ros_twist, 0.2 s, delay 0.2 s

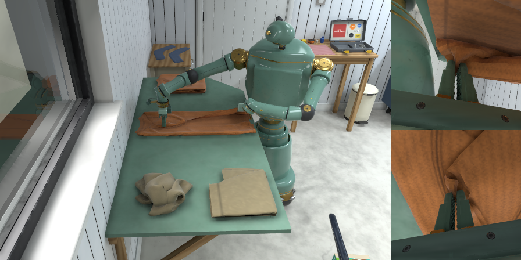R 527 -572 33, 1 0 -100, -94 -35 -1, 5. L 235 -161 52, -78 -29 -55, 35 -94 1, 6. Base. Camera 1975 107 1039, -79 -27 -55, -32 95 0

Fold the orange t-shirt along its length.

right_twist: {linear: {x: 0.018, y: 0.008, z: 0.005}, angular: {x: 0.01, y: 0.01, z: -0.01}}
right_gripper: {position: 0.013}
left_twist: {linear: {x: 0.004, y: 0.007, z: 0.003}, angular: {x: 0.03, y: -0.07, z: 0.00}}
left_gripper: {position: 0.023}
cmd_vel: {linear: {x: 0.000, y: 0.000}, angular: {z: 0.00}}
